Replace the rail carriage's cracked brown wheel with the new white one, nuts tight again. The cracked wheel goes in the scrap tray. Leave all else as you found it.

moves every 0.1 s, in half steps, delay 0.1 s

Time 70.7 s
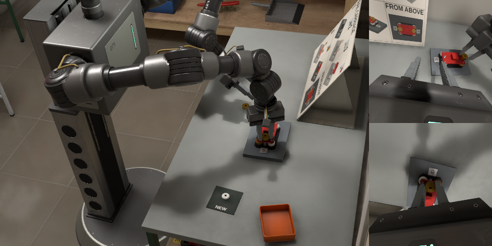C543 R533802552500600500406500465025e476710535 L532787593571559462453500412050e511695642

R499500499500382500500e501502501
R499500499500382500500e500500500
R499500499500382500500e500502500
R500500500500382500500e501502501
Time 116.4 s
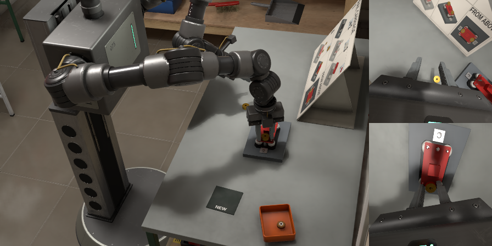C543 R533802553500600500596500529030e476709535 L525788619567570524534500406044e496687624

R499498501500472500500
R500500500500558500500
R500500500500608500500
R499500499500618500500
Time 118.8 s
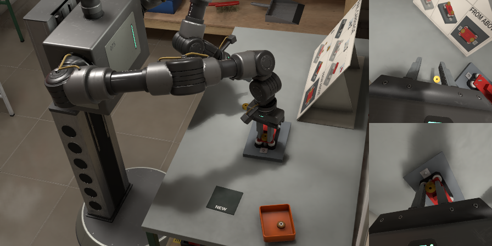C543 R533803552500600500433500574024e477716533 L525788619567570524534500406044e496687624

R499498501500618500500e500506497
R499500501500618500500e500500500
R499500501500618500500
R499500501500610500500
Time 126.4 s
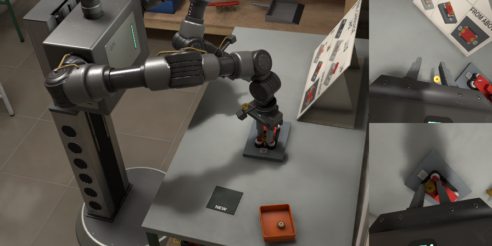C543 R533803553500600500424500565030e476711535 L525788619567570524534499406044e496687624

R500500500500386500500e500500500
R501500501500388500500e501506499
R500500500500386500500e501504499
R500500500500388500500
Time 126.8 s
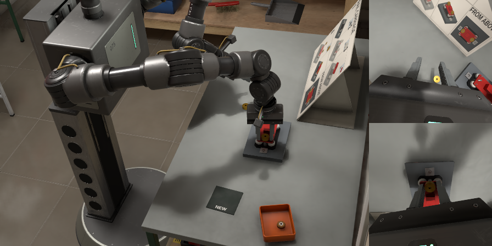C543 R533803553500600500400500492030e476711534 L525788619567570524534499406044e496687624

R500500500500388500500e500498503
R500498500500386500500e500502500
R500500500500386500500e501506499
R500498500500386500500e500502497
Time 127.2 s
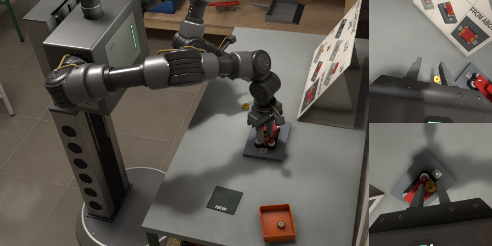C543 R533803553500600500435500424030e476711535 L525788619567570524534499406044e496687624

R499500499500388500500
R500500500500386500500e499496501
R500498500500386500500e500500500
R499500501500386500500e501506499
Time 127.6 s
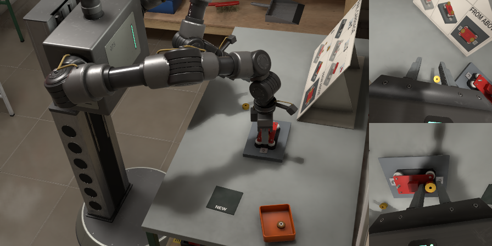C543 R533803553500600500509500400030e476711535 L525788619567570524534499406044e496687624

R500500500500388500500e501500501
R500502500500386500500e500500500
R500498500500386500500e500500500
R500500500500386500500e500500500
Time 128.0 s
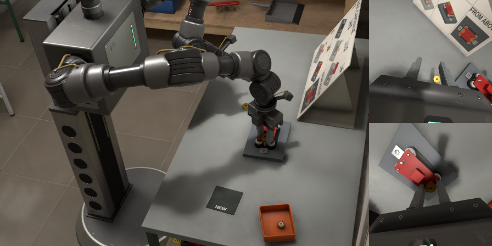C543 R533803553500600500577500436030e476711535 L525788619567570524534500406044e496687624

R500500500500386500500e500500500
R500500500500386500500e500500500
R499500501500388500500
R500498500500402500486
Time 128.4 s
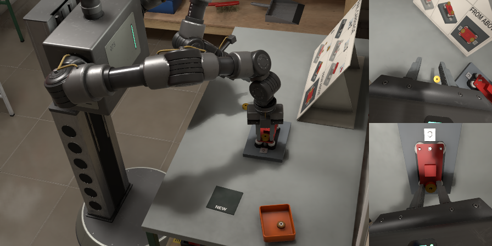C543 R533803553500600500600500510030e476710535 L525788619567570524534500406044e496687624

R500498500500474500500
R500498500500554500500
R500500500500600500500
R499500499500608500500
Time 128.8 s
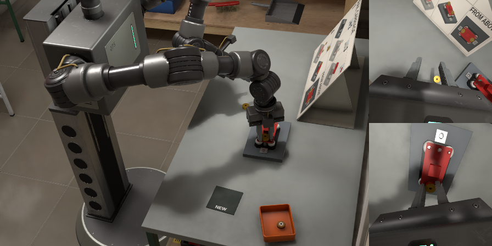C543 R533803553500600500600500494024e476711535 L525788619567570524534500406044e496687624

R497500500500608500500
R497500500500610500500
R497500500500610500500
R497500500500608500500e502514496
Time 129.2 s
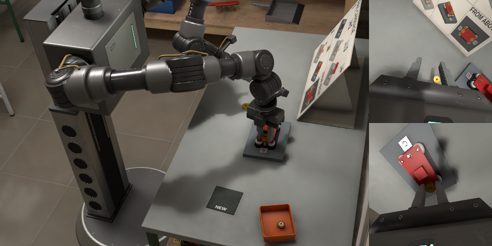C543 R534803553500600500568500427024e477716533 L525788619567570524534500406044e496687624

R497500500500608500500e500506497
R496500501500610500500e499500496
R496500501500608500500e500498500
R496500501500608500500
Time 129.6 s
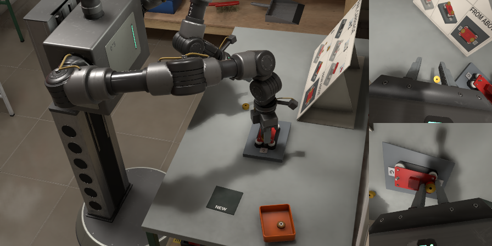C543 R534803552500600500498500400024e477716533 L525788619567570524534500406044e496687624

R496500501500608500500e500500500
R497500503500610500500e499498499
R497500503500608500500e499498499
R497500503500608500500e500502500
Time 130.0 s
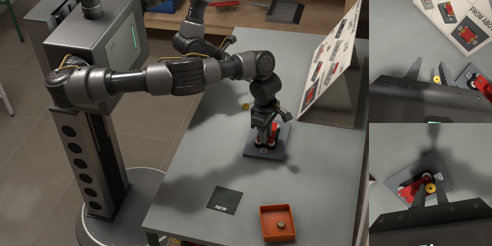C543 R534803552500600500430500428024e477717533 L525788619567570524534500406044e496687624

R497500503500610500500e500500500
R497500503500606500500e500500500
R497500503500596500500e500500500
R497500503500584500500e499498499
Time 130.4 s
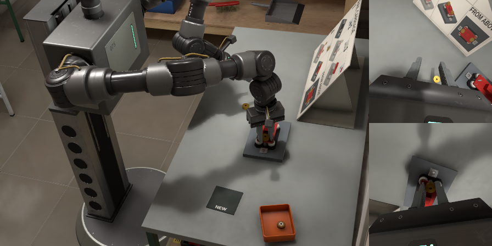C543 R533803552500600500400500493024e477717533 L525788619567570524534500406044e496687624

R498500504500576500500
R498500504500576500500e499506496
R498500504501576499500e500496500
R498500504501574499500
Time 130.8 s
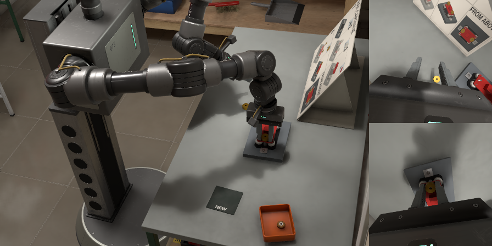C543 R533803552500600500411500545024e477717533 L525788619567570524534500406044e496687624

R500500503500572500500e499498499
R500500503500574500500
R500500503500574500500e499498499
R500500503500576500500
